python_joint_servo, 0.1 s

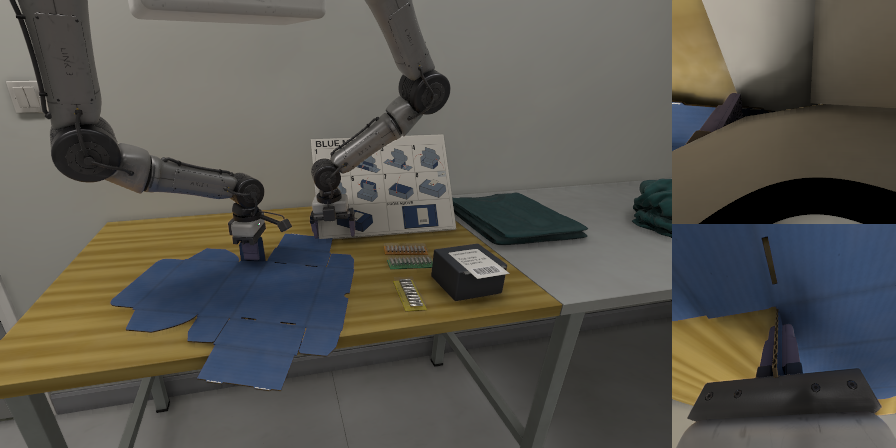R joints -15 10 -91 78 -16 -68 -133, -101 26 27, 0 1 -100, 77 -64 -1, 2. L joints -4 43 -107 94 -14 -63 -106, -101 274 32, -1 15 -99, 61 78 12, 94. Torso joints 649. Base. Camera 739 -236 480, -78 48 -40, 52 85 -1
right.servo_j([-0.260, 0.170, -1.585, 1.354, -0.281, -1.190, -2.327])
right.gripper.move(0.002)
left.servo_j([-0.064, 0.754, -1.871, 1.646, -0.251, -1.095, -1.852])
left.gripper.move(0.094)
torso.move(0.649)
base.move(0.000, 0.000, 0.000)

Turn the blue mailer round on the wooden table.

right.servo_j([-0.261, 0.188, -1.575, 1.336, -0.279, -1.249, -2.327])
right.gripper.move(0.000)
left.servo_j([-0.053, 0.790, -1.871, 1.623, -0.250, -1.017, -1.834])
